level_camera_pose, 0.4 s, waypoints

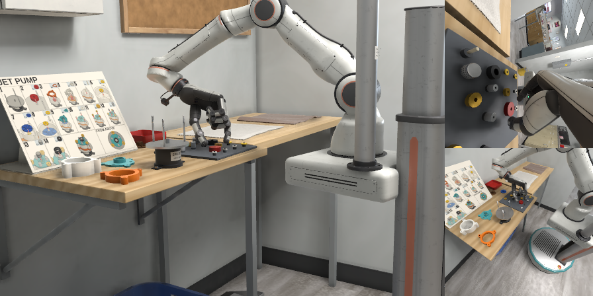R -30 278 1707, 19 82 -54, 96 -3 29, 30, tips 21 31 177, 21 102 178, 9 61 106, -14 57 94, -30 56 85. Base. Camera 1174, 0 18 98, 100 2 0
R492569677519582446596497529030t500500500i500500500m500500500r500500500l500500500 B500500500

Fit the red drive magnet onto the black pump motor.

R492572676519582446596497529030l500500499
